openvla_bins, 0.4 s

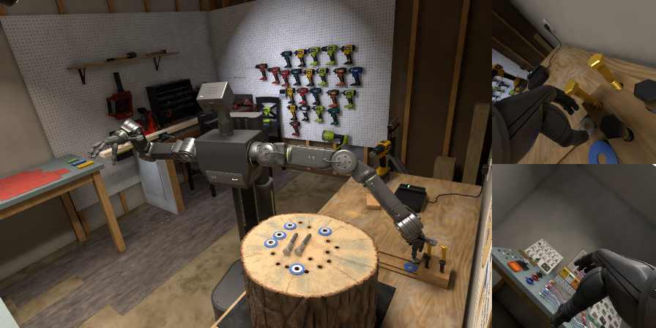R -580 -18 1214, -20 96 -22, -43 -29 -86, 81, tips 13 -10 103, 18 89 104, 3 90 105, -11 90 102, -24 88 86. L 643 333 1121, 12 92 38, -68 36 -64, 37, tips 13 -14 105, 20 -64 105, 6 -64 105, -9 -34 56, -18 -33 50. Base. Camera 1566, -12 -92 -38

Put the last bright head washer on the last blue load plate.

128 128 128 128 128 128 255 128 128 128 128 128 128 128 128 128 128 128 128 128 128 128 127 129 128 128 128 128 117 128 128 128 128 128 128 128 128 128 128 128 128 128 128 128 128 128 128
